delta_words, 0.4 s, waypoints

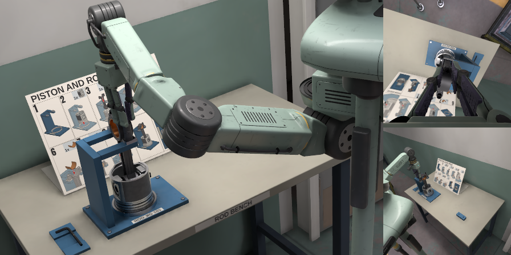R -236 657 1331, 0 100 0, -67 0 -74, 20. Base. Camera 1711, -5 47 88, 99 11 0

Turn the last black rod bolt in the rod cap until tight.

R up 2 away 1 ccw 54 B500500500
